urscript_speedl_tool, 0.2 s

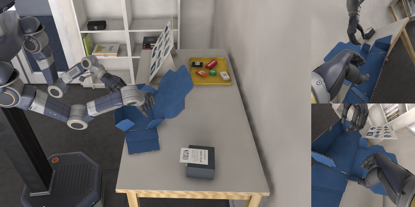R -81 841 933, 31 95 4, 0 -5 100, 36, tips 15 21 124, 21 73 126, 4 73 125, -13 73 122, -27 75 109. L -232 866 1072, 31 94 -16, -76 35 56, 37, tips 15 -21 124, 21 -73 126, 4 -73 125, -12 -73 122, -28 -75 109. Base. Camera 1768, -3 65 76, 100 5 0

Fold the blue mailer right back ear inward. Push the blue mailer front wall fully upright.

speedl(in_tool([-0.038, -0.034, 0.046, -0.02, -0.11, -0.25]), a=5) # right
rq_move(159) # right
set_thumb([0.000, 0.000, 0.000]) # right
set_index([0.000, 0.000, 0.000]) # right
set_middle([0.000, 0.000, 0.000]) # right
set_ring([0.000, 0.000, 0.000]) # right
set_little([0.000, 0.000, 0.000]) # right
speedl(in_tool([0.022, 0.039, -0.026, 0.17, 0.00, -0.72]), a=5) # left
rq_move(158) # left
set_thumb([0.000, 0.000, 0.000]) # left
set_index([0.000, 0.000, 0.000]) # left
set_middle([0.000, 0.000, 0.000]) # left
set_ring([0.000, 0.000, 0.000]) # left
set_little([0.000, 0.000, 0.000]) # left
set_base([0.000, 0.000, 0.00])
